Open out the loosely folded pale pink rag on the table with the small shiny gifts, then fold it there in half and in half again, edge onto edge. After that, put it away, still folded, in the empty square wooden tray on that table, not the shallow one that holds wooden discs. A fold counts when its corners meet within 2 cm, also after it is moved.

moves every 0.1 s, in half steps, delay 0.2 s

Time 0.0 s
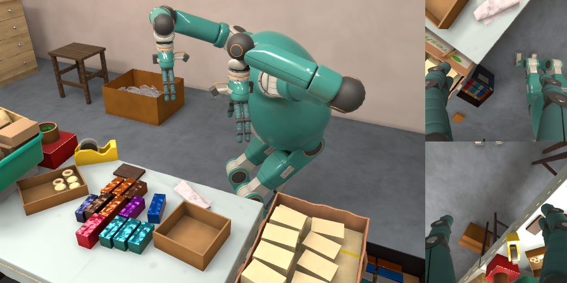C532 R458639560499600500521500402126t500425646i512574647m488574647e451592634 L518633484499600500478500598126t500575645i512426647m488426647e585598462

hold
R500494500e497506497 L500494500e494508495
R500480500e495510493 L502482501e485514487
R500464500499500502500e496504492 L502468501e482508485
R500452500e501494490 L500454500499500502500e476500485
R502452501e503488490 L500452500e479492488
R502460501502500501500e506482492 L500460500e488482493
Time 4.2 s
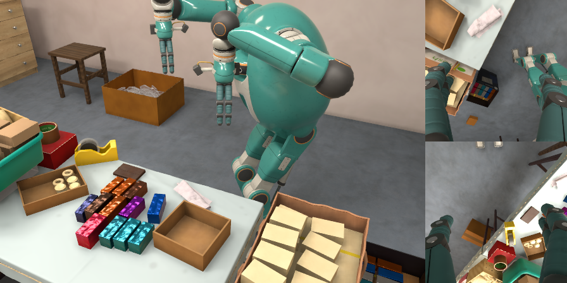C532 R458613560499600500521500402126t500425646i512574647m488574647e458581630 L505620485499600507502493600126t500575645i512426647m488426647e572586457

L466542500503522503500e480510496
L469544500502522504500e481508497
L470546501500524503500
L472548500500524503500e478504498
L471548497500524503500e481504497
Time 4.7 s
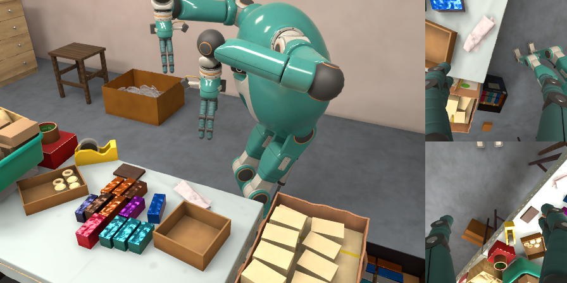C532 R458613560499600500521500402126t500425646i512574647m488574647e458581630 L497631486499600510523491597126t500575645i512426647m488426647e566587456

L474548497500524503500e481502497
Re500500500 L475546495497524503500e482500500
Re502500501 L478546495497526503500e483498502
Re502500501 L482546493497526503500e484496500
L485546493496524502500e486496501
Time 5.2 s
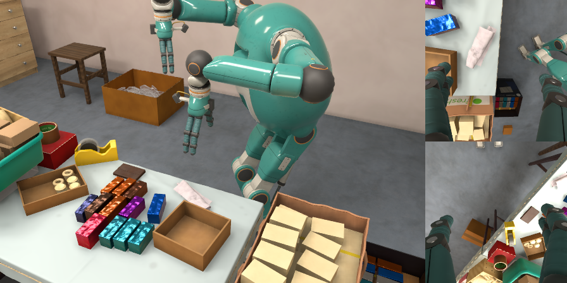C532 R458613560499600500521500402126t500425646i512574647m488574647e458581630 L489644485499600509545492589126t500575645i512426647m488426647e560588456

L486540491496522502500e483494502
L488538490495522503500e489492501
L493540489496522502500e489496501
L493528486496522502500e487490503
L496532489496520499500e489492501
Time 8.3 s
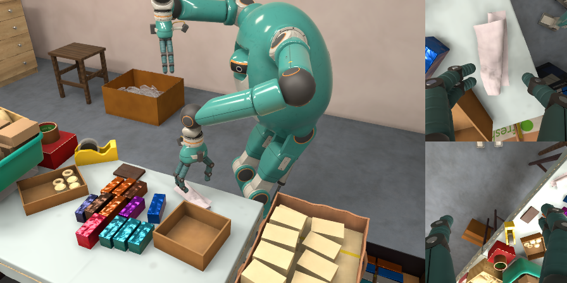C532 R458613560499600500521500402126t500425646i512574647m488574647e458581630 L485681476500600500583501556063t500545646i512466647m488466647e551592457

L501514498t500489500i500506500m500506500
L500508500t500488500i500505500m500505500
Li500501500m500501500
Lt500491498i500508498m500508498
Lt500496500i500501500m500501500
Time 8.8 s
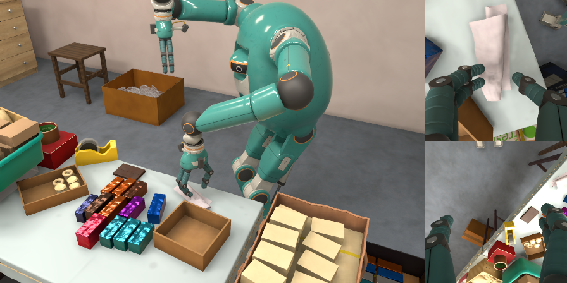C532 R458613560499600500521500402126t500425646i512574647m488574647e458581630 L486685476500600500583500555036t500530646i512477647m488477647e550594457

Lt500492497i500506498m500506498
L500502500t500499500i500498500m500498500
L500508500
L498514499i500497501m500497501
L497518497
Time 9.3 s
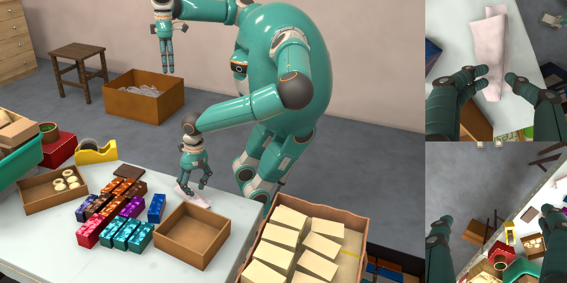C532 R458613560499600500521500402126t500425646i512574647m488574647e458581630 L486685476500600500583501555023t500521644i512481646m488481646e550594457

L497516497
L498510499
hold
hold
hold
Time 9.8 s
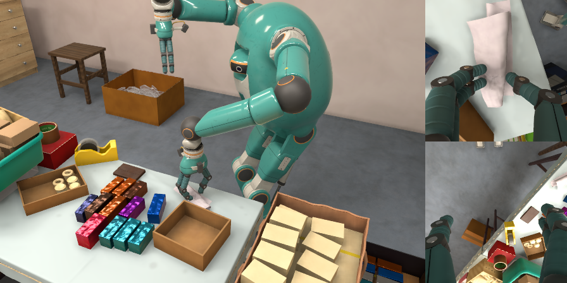C532 R458613560499600500521500402126t500425646i512574647m488574647e458581630 L485689475500600500583500555028t500523645i512478647m488478647e549596457

L500504500
L500510500
L502512501
L503508500
L501506498
L500506500
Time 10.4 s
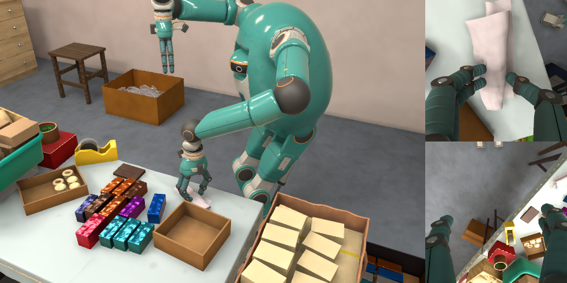C532 R458613560499600500521500402126t500425646i512574647m488574647e458581630 L485691476500600500583500555028t500523645i512478647m488478647e549597457

L500508500
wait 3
Lt500504501i500493501m500494501
L506506499501496498500t500506501i500491501m500492501
L508506499501492498500
L511506496500490500500t500513501i500485501m500486500
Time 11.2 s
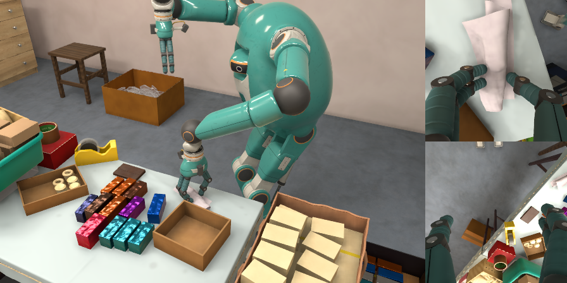C532 R458613560499600500521500402126t500425646i512574647m488574647e458581630 L485691475500600500583501556029t500524645i512478646m488477646e549597457

L512506495500490500500t500509500i500490500m500491500
L512506495498490499500t500516499i500483499m500483499
L513506497498490499500t500511500i500489500m500490500
L513504497501490498500t500518499i500482499m500484499
L513504497501490498500m500488499
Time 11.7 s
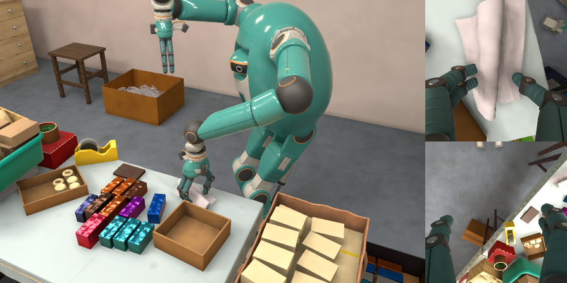C532 R458613560499600500521500402126t500425646i512574647m488574647e458581630 L488691475500600500578501563059t500538645i512462646m488462646e551596457

L511506496500490500500t500516499i500481498m500482498
L511506496500490500500t500503501i500486499
L511504496501490498500t500504501i500483498m500484498
L510504498501490498500t500500501i500490499m500492499
L508504496498492499500t500509500i500496501m500497501
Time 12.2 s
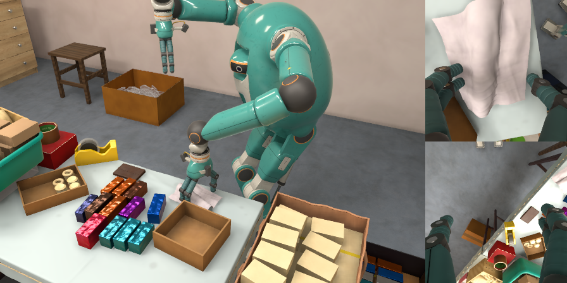C532 R458613560499600500521500402126t500425646i512574647m488574647e458581630 L490692474499600500572500569097t500555645i512441645m488441645e553595456

L507506498t500507500i500506502m500505502
Lt500514499i500500502m500498502
Lt500514499
Lt500513498i500497501m500496501
Lt500503500i500498501
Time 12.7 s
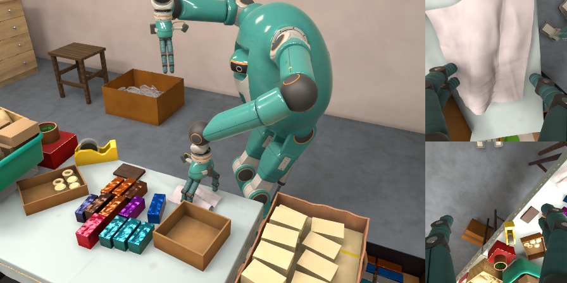C532 R458613560499600500521500402126t500425646i512574647m488574647e458581630 L491692474500600500569500573112t500565645i512435646m488436646e553595456

hold
L501502498i500495500m500498500
L501490498t500498501i500494500
L497476500
L488460511i500499500
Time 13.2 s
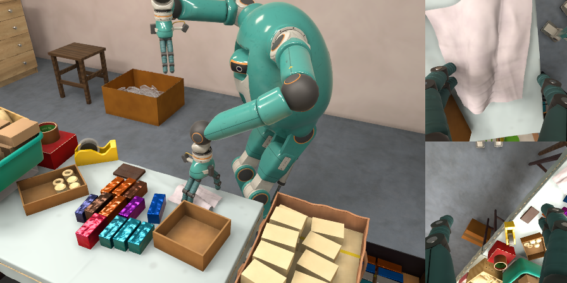C532 R458613560499600500521500402126t500425646i512574647m488574647e458581630 L492692474499600499569501573121t500571645i512434647m488433647e553595456

R500500500 L478452521i500502500
L471456528
L471466528
L482482516
L493494505
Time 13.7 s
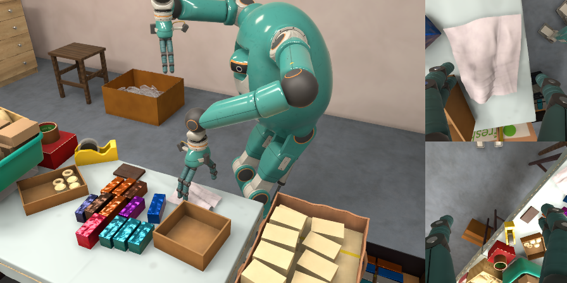C532 R458613560499600500521500402126t500425646i512574647m488574647e458581630 L487681478500600500569500572122t500570646i512431647m488431646e551592456

L500500500502498501500
hold
L500500500500500500500
hold
hold
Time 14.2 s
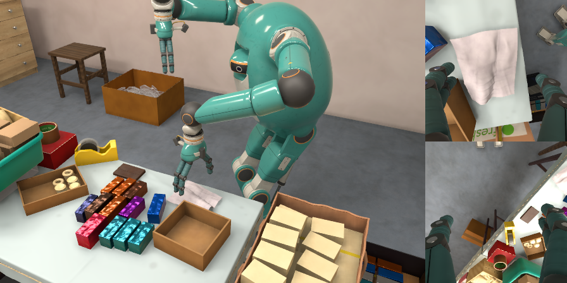C532 R458613560499600500521500402126t500425646i512574647m488574647e458581630 L486679480500600500568500573122t500570646i512431647m488431646e551592457

L501500496500488500500t500496500i500504500m500505500
L502502491500472500500t500488500i500512500m500513500
L504502485500452500500m500512500
L504502483500434500500t500492500i500511500m500512500
L504502480499422502500t500495500i500511500m500512500
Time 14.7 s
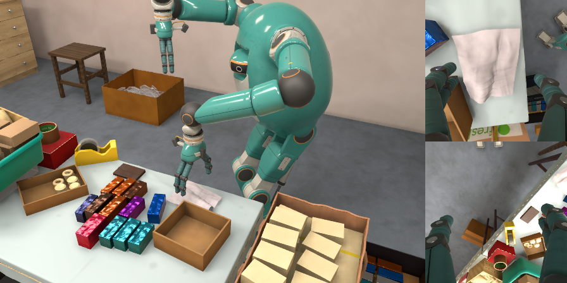C532 R458613560499600500521500402126t500425646i512574647m488574647e458581630 L486679478500600500557500582106t500562646i512439647m488440647e551592456

L505502478499416502500t500495500i500511500m500512500
L504502480499416502500t500494500i500511500m500510500
L503504484500422500500t500493500i500504500m500505500
L503506490500434500500t500492500i500505500m500504500
L501506496499446502500t500491500m500502500
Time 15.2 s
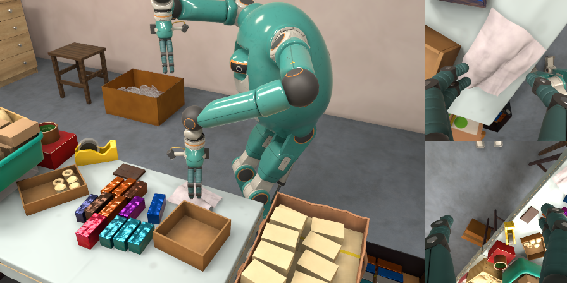C532 R458613560499600500521500402126t500425646i512574647m488574647e458581630 L487680473500600500494500600082t500553646i512454647m488455646e553591456

L501510498497456500500t500496500i500507500m500507500
L500514500500462500500t500501500i500502500m500501500
L500514500500472500500t500498500
L500510500500480500500
L500506500i500499500
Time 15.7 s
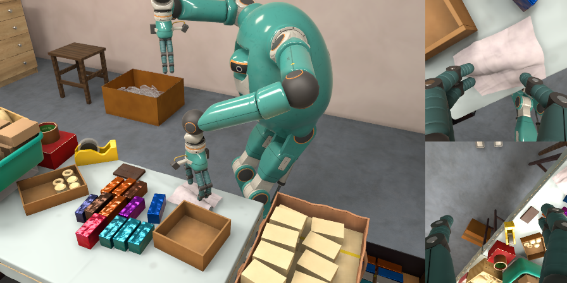C532 R458613560499600500521500402126t500425646i512574647m488574647e458581630 L487683472500600500445500583068t500546646i512460647m488461647e553593456

L500502500m500499500
hold
hold
L497506497
L493520496499500502500
L493528496
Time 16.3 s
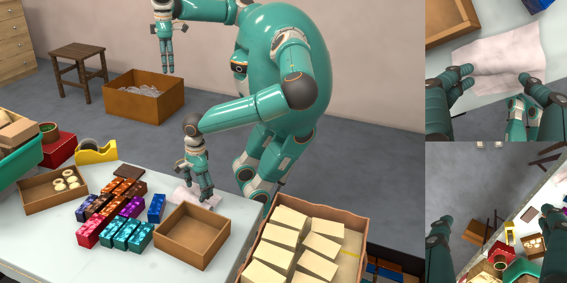C532 R458613560499600500521500402126t500425646i512574647m488574647e458581630 L487684472500600500440500580067t500543646i512459647m488459646e553594456

L497530497
L500524497
L500516500
L502508501
hold
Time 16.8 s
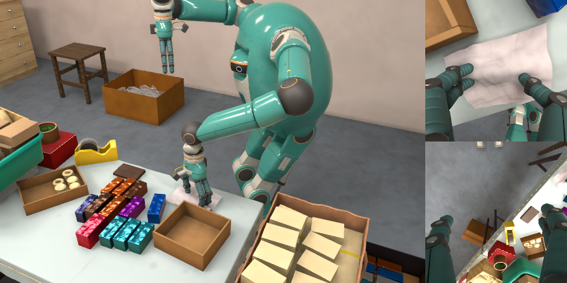C532 R458613560499600500521500402126t500425646i512574647m488574647e458581630 L486691471500600500440500580067t500543646i512459647m488459646e551598457

hold
hold
L500502500498500499500
L500506500
L497510503500504497500
L494510508500514497500
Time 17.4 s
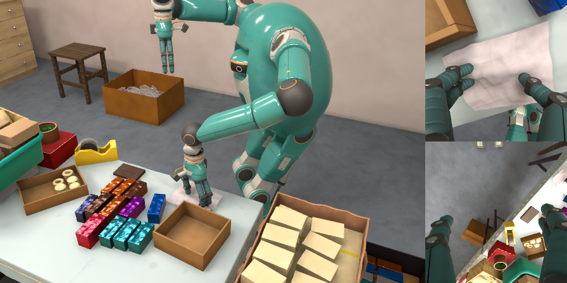C532 R458613560499600500521500402126t500425646i512574647m488574647e458581630 L486691471500600499440500580066t500542646i512459647m488459646e551598457

L490508515500524497500t500501500
L488508521500534497500t500503500
L488508524500538497500t500505500
L486508523500540500500t500507500
L483508520500542500500t500508501
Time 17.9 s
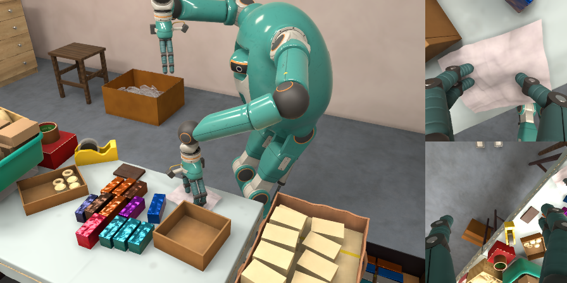C532 R458613560499600500521500402126t500425646i512574647m488574647e458581630 L483691475500600499460501591062t500538645i512459647m488459646e548601457

L481508513500542497500t500508501
L482508509500540497500t500508501
L486506504501540498500t500508501
L492506504501542498500t500509501
L496508502498542499500
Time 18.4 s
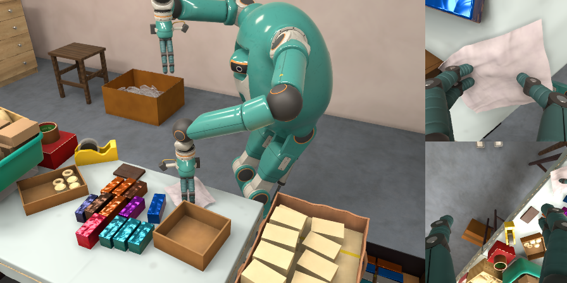C532 R458613560499600500521500402126t500425646i512574647m488574647e458581630 L479691477500600500496500600066t500541645i512459647m488459646e545603458

L500508503498540499500
L505506504500540497500
L508508506500542497500t500498500i500503500m500503500
L508508509500542500500t500490499i500507499m500507499
L507508514500540500500t500483498i500512499m500512499
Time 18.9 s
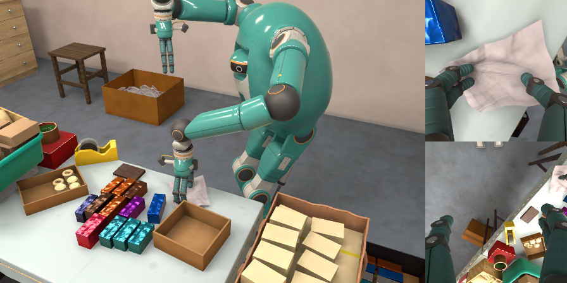C532 R458613560499600500521500402126t500425646i512574647m488574647e458581630 L478691478500600500532500595070t500546646i512459647m488459646e544603458

L507506514498540499500t500482497i500514498m500513498
L504506514498540499500t500488499i500511499m500509499
L497506516501538498500i500508500m500506500
L493506518501532498500
L492506516500522500500t500500501m500502501
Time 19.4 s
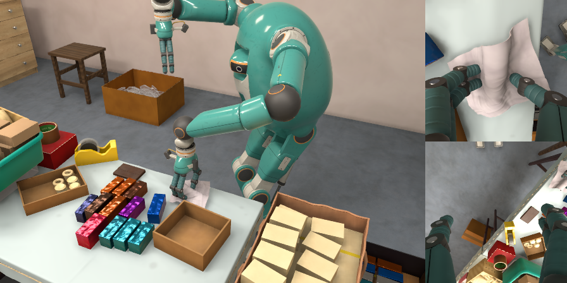C532 R458613560499600500521500402126t500425646i512574647m488574647e458581630 L479691481500600499563501577037t500527643i512473645m488474645e544603458

L494500513500514500500t500501501i500502501
L496490507
L497472503501492498500t500502501
L497452500500476500500t500505501i500494501m500494501
L499446502500464500500t500513501i500485501m500485501
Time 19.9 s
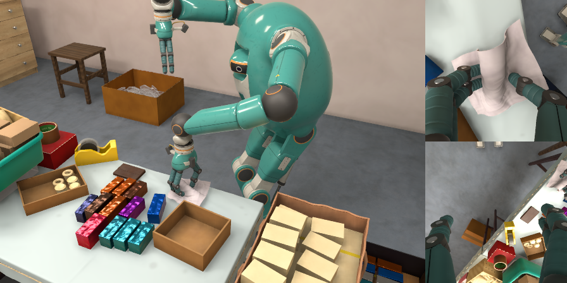C532 R458613560499600500521500402126t500425646i512574647m488574647e458581630 L478689483500600499570500572035t500527644i512476646m488475646e542602458

L500448500500460500500t500514501i500484501m500484501
L500464500500470500500i500489500m500489500
L500484500500486500500
L499496502
hold
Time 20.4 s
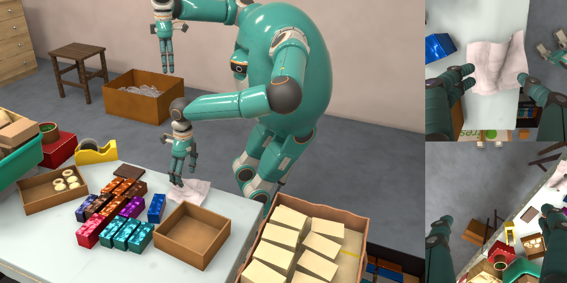C532 R458613560499600500521500402126t500425646i512574647m488574647e458581630 L478678483500600499548501587065t500542646i512460647m488460647e544597458

hold
L494508501500490500500t500497500i500502500m500502500
L489516504500480500500t500486498i500510499m500510499
L486524504500478500500t500496500i500503500m500503500
L486528504499478502500t500485497i500513498m500513498
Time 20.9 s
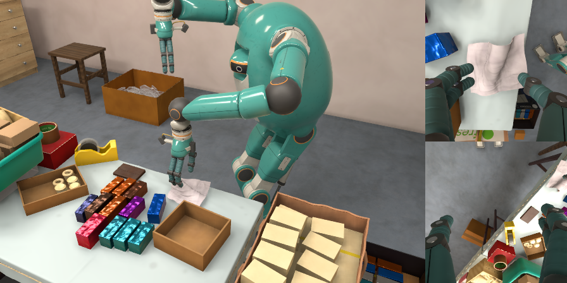C532 R458613560499600500521500402126t500425646i512574647m488574647e458581630 L476679484500600500542500591059t500538645i512462647m488462647e543598458

L493534502499486502500t500504500i500498500m500498500
L499536502
L500534500t500508501
L501528498
L502516501
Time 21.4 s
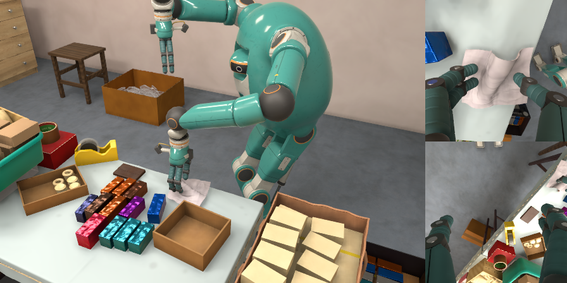C532 R458613560499600500521500402126t500425646i512574647m488574647e458581630 L474688484500600499532501595056t500537645i512464646m488464646e540604459

hold
hold
hold
L498506499
L500510500
L501512498
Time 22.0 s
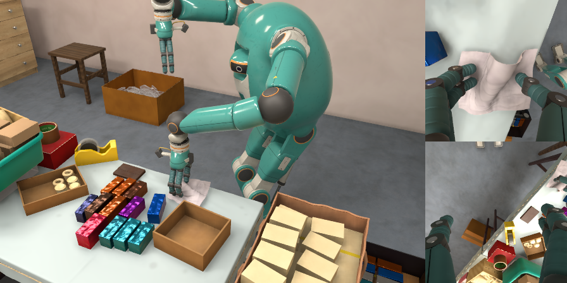C532 R458613560499600500521500402126t500425646i512574647m488574647e458581630 L474690485500600499532501595058t500538645i512463646m488463646e540605460

L500508500
hold
hold
Lt500500501
L500508500
Lt500505501i500495501m500496501
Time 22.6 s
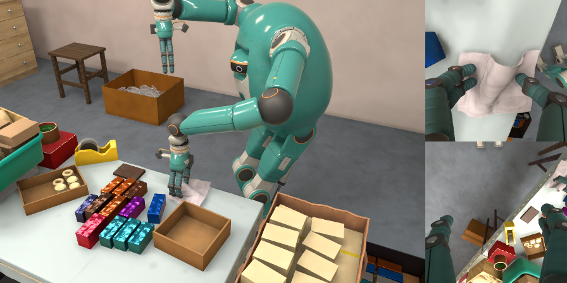C532 R458613560499600500521500402126t500425646i512574647m488574647e458581630 L474691485500600500532500595058t500538645i512463646m488463646e540606460

L503508500500504500500t500507501i500493501m500495501
L506508499500508500500m500496500
L507508501498508499500t500514500i500488500m500489500
L507508501498508499500t500509500i500492500m500493500
L509508502500510497500t500517499i500485499m500488500
L510508501500510497500t500517499i500486499
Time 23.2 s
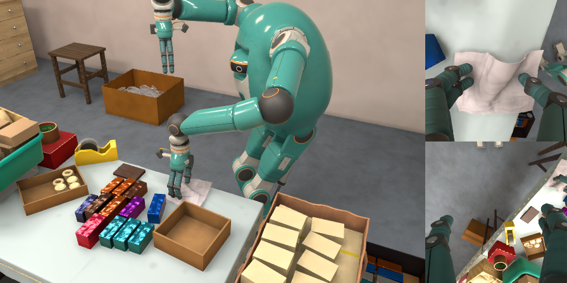C532 R458613560499600500521500402126t500425646i512574647m488574647e458581630 L475691485499600500537501593075t500546646i512454647m488454647e540606459

Lt500516498i500486498m500492499
L503504497500502500500t500504499m500492499
L501492498t500497500i500496499m500490499
L501480498t500495501i500503501m500491500
L503462500t500496501i500505501m500498500
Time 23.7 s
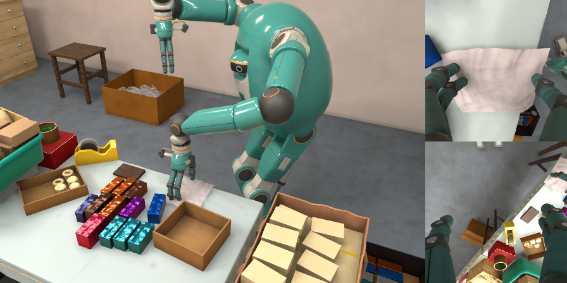C532 R458613560499600500521500402126t500425646i512574647m488574647e458581630 L476691485500600499542501591102t500562644i512439645m488447646e541605459

L507450498m500502501
L511450493i500503501m500504501
L514462493m500503500
L510478498
hold
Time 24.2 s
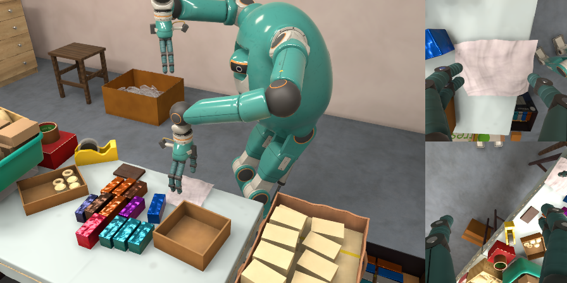C532 R458613560499600500521500402126t500425646i512574647m488574647e458581630 L478680484500600499542501591096t500557645i512444647m488444647e545598458

hold
hold
L507504511495498503500t500493500i500508500m500509500
L514508524488496505500t500489500i500511500m500513500
L522512542480494509500t500490500i500511500m500513500
L528516554473492511500t500493500i500512500m500512500
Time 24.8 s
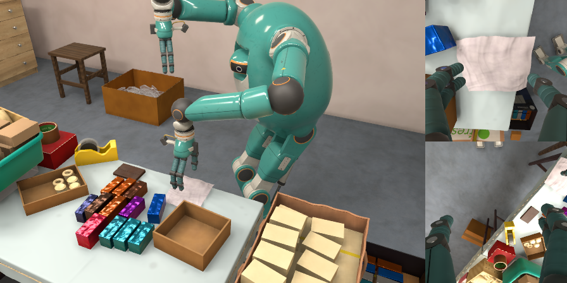C532 R458613560499600500521500402126t500425646i512574647m488574647e458581630 L479679484499600498541502591092t500555645i512446647m488447646e545597458

L529520558466492513500t500495500i500512500m500512500
L527524551463494513500t500495500i500512500m500511500
L517528535462496515500t500493500i500505500m500505500
L509532520462496515500t500489500i500505500m500504500
L504542511462498515500t500498500
